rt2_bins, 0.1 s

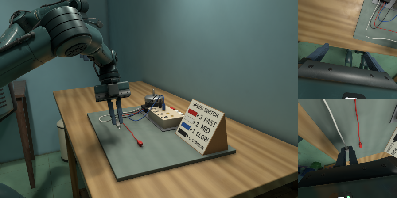R 459 -118 79, 1 -41 -91, 99 -10 6, 11. L 420 254 256, 0 0 -100, 0 -100 0, 110. Base. Camera 284 -840 354, 35 90 -27, 93 -38 -3

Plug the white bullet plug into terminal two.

0 135 130 132 142 124 124 255 128 128 128 128 128 128 0 128 128 128
